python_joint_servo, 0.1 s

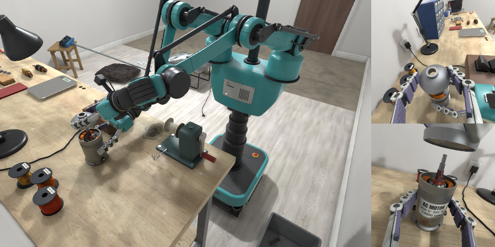R joints 5 72 156 15 13 164, 847 -229 946, 98 -2 -22, -2 -100 0, 76. L joints -15 74 105 54 57 112, 849 -226 1076, 34 -80 -50, -92 -39 0, 72. Torso joints 247. Camera 1117 377 1514, -63 -45 -63, -59 81 1
right.servo_j([0.080, 1.249, 2.731, 0.269, 0.227, 2.864])
right.gripper.move(0.076)
left.servo_j([-0.268, 1.286, 1.831, 0.934, 1.003, 1.947])
left.gripper.move(0.072)
torso.move(0.247)

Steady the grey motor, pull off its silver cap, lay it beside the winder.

right.servo_j([0.078, 1.249, 2.729, 0.258, 0.227, 2.876])
right.gripper.move(0.094)
left.servo_j([-0.251, 1.234, 1.887, 0.933, 1.004, 1.948])
left.gripper.move(0.065)
